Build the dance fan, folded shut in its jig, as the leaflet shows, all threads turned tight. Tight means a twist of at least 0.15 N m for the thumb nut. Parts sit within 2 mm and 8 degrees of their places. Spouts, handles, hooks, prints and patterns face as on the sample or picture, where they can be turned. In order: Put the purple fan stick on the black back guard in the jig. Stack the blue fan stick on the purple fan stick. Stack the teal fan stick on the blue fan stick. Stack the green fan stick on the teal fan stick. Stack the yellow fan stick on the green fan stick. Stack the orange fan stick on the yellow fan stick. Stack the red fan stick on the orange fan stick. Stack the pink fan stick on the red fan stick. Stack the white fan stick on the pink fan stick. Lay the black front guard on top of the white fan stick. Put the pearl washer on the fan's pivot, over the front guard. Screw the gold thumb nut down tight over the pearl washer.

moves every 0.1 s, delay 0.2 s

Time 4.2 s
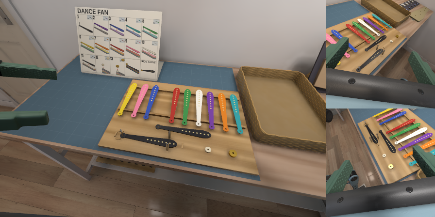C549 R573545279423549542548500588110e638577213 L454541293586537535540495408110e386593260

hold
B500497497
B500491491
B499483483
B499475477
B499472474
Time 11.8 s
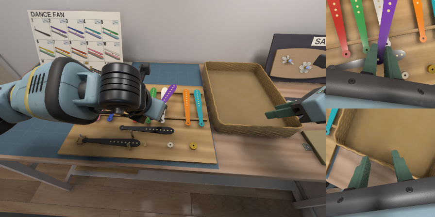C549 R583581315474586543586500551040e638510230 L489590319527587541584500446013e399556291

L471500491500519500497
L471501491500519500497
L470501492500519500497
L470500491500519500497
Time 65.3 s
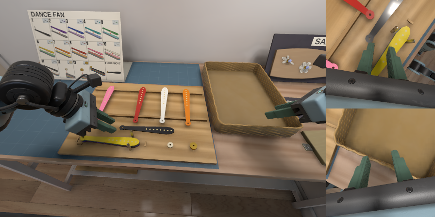C549 R583581315474586543586500551040e638510230 L468592310542589521543501410024e373551271

L533500508500482499500
L533500509500482500500
L533500509500481500500
L533500508501482499500
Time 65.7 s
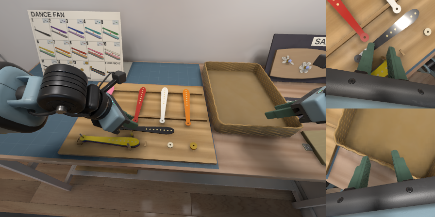C549 R583581315474586543586500551040e638510230 L481592313536588531564501423024e388553285

L533500507501482499500e543500523
L533500508500482500500
L533500508500482500500
L533500508501482499500
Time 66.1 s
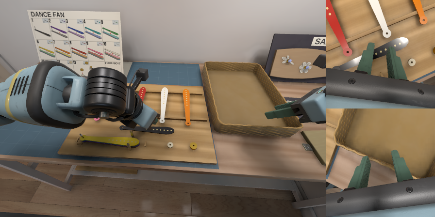C549 R583581315474586543586500551040e638510230 L496592317527588540582501443024e407554295

L533500507501482499500
L532500507500482500500
L531500507500482500500
L530500506501483499500
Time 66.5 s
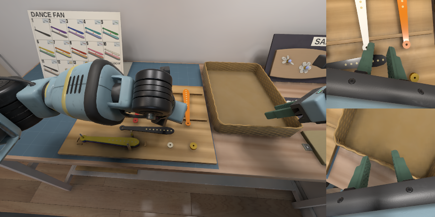C549 R583581315474586543586500551040e638510230 L510592321515587546595500468024e428555301

L524500505501487499500
L517500504500491500500
L509500502
hold
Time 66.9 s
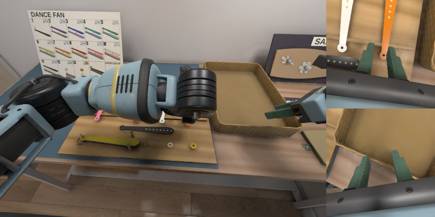C549 R583581315474586543586500551040e638510230 L522592323505587549600500491024e444554301

hold
hold
hold
L500508501
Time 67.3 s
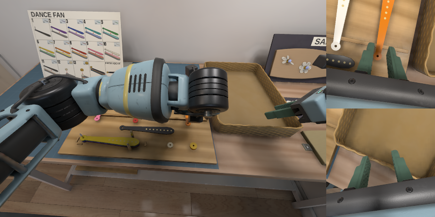C549 R583581315474586543586500551040e638510230 L523592323503587549600500493024e445554301

L500515502500499500500
L500519502
L501519502
L500517501
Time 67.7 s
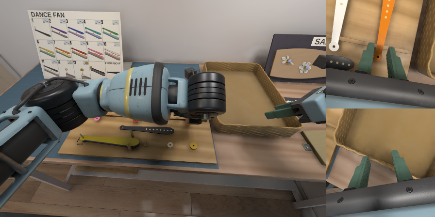C549 R583581315474586543586500551040e638510230 L523597324503587549600500493024e445557300

L500512500
L500506500
hold
hold
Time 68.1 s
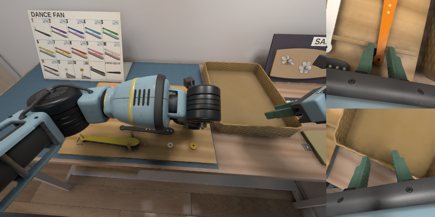C549 R583581315474586543586500551040e638510230 L523603324503587549600500493024e445560300

L500500500500500500496
hold
L500500500500500500496
hold
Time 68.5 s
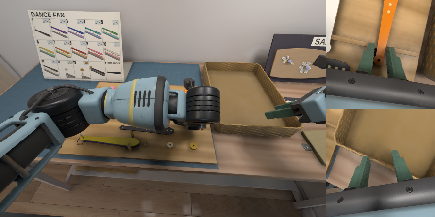C549 R583581315474586543586500551040e638510230 L523603324503587549600500493020e445560300

L500500500500500500496
hold
L500500500500500500497
hold
